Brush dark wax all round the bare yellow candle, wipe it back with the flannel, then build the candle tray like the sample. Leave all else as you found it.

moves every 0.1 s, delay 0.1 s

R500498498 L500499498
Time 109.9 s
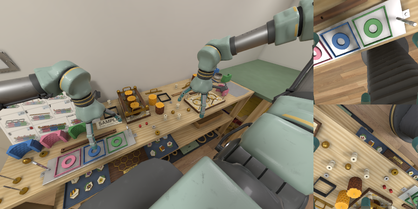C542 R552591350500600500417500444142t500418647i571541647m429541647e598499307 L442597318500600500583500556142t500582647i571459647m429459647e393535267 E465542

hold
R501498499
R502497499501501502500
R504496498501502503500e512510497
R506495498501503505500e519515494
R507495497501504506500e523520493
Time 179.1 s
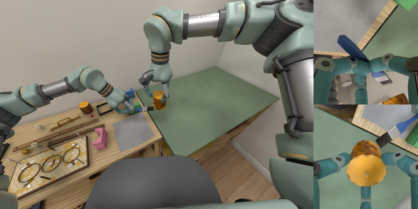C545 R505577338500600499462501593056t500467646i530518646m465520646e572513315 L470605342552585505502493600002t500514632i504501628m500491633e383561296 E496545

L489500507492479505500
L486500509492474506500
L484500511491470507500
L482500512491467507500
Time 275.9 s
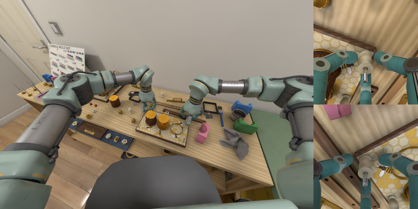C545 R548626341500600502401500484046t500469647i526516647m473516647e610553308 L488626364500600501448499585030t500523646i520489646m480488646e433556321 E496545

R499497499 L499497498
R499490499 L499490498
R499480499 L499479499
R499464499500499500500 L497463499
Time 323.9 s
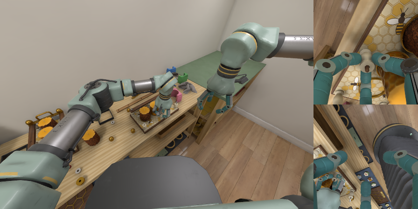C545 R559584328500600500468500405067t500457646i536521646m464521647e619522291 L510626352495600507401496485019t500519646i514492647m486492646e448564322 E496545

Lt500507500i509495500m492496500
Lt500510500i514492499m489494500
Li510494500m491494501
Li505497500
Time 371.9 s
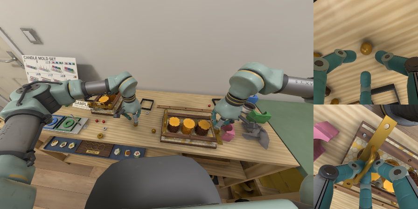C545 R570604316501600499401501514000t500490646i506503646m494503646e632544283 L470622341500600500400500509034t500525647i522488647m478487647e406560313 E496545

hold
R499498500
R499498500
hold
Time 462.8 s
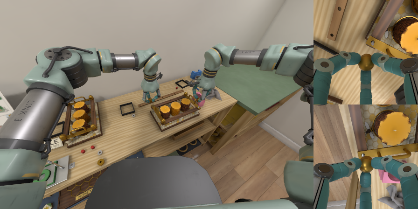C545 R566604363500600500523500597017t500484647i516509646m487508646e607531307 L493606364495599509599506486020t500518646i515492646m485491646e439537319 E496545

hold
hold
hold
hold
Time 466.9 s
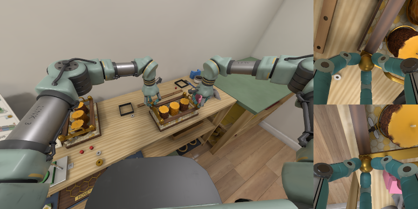C545 R567616362500600500523500597017t500484646i515509646m487508646e608537308 L495615366504600505599497485020t500519646i515491646m485492646e436545321 E496545

L499487498
L499484498
L499487499
L499492499
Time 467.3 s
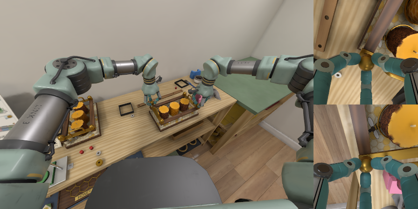C545 R567616362500600500523500597017t500483646i515509646m487507646e608537308 L495612365504600505599497485020t500518646i515491646m484492646e436543320 E496545

hold
hold
hold
Rt501508496i490492494m508497497 L499504498500500501500
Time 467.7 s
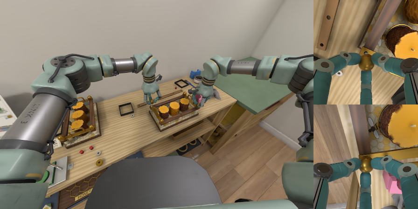C545 R567616362500600500523500597017t500483646i515509646m487507646e608537308 L495611365504600505599497484020t500518646i515491646m484492646e436542320 E496545

L498509498501500502500i492506495m509506495
L498512498
L499511498
L499508498
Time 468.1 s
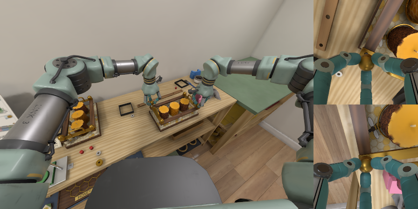C545 R567616362500600500523500597017t500483646i515509646m487507646e608537308 L495614365502600505599499484020t500519646i515492646m484492646e437544321 E496545

L499506498
L499504499
hold
hold
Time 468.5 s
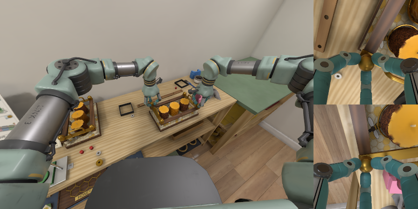C545 R567616362500600500523500597017t500483646i515509646m487507646e608537308 L495615365502600506599499484019t500519646i515492645m485492645e437545321 E496545

hold
L498498498
L498492498
L498487498
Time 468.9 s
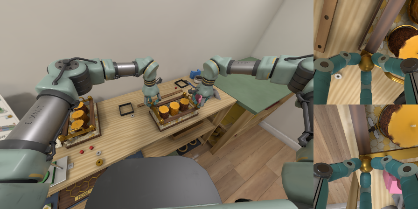C545 R567616362500600500523500597017t500483646i515509646m487507646e608537308 L495615366502600506599499484019t500519646i515492645m485492645e437545321 E496545

L499483499
Rt501508497i489492494
L499492499t499491496i493505497
hold
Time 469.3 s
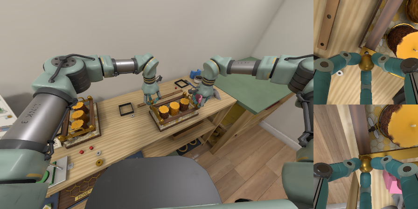C545 R567616362500600500523500597017t500483646i515508646m487507646e608537308 L494611365502600506599499485020t500519646i515492645m485492645e437542320 E496545

hold
hold
L500504499
L501509500501500500500
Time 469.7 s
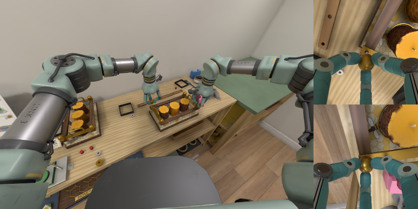C545 R567616362500600500523500597017t500483646i515508646m486507646e608537308 L494611365502600506599499484020t500518646i516492646m485492645e437542320 E496545

L501512500
L500511499
L499508499
L499506498
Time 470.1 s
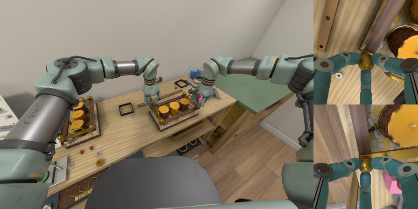C545 R567616362500600500523500597017t500483646i515508646m486507646e608537307 L495615366502600506599499484020t500518646i516492646m485492645e437544321 E496545

L499504499
hold
hold
L499497498i491505496m507506497
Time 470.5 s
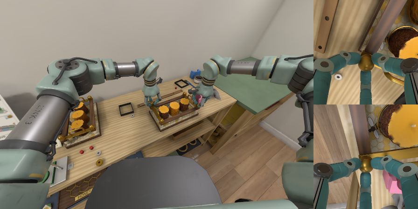C545 R567616362500600500523500597017t500484646i515509646m487508646e608537308 L495615366502600507599499485020t500518646i516492646m485492645e437545321 E496545

L499491498
L499487498
L499484499
L499487499
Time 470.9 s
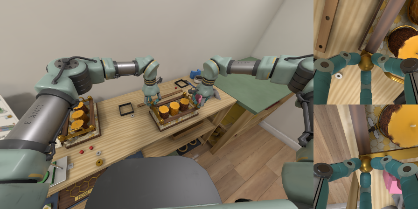C545 R567616362500600499523501597017t500483646i515508646m486507646e608537308 L495614366502600506599499484020t500518646i515491646m484492646e437543320 E496545

L499492499
hold
hold
hold
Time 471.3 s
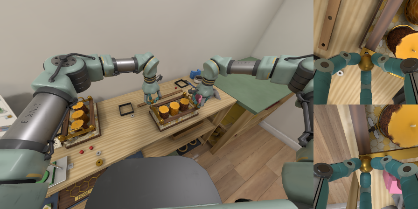C545 R567616362500600500523500597017t500483646i515509646m486507646e608537308 L495611366502600506599499485020t500518646i515491646m484492646e437542320 E496545

L499504497501500500500
L499509497
L499512497501500500500
L499511497
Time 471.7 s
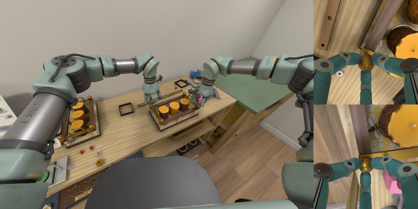C545 R567616362500600500523500597017t500483646i515509646m486507646e608537308 L495612365502600507599499484020t500518646i515491646m484492646e437542320 E496545

L499509498
L499506498
L499504499
hold
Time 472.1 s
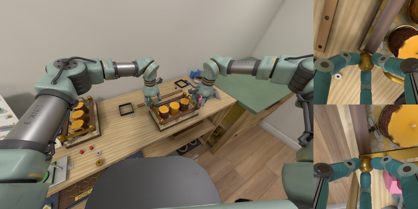C545 R567616362500600500523500597017t500484646i515509646m487508646e608537308 L495615365502600508599499484020t500518646i515491646m484492646e437544321 E496545

L499504499
L499504498500500500500
hold
hold
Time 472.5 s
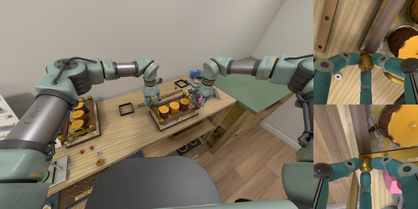C545 R567616362500600500523500597017t500484646i515509646m487508646e608537308 L495615365502600508599499484020t500518646i515491646m485492646e437544321 E496545

hold
L499498499
L499492499
L499487499i492505496m509506495
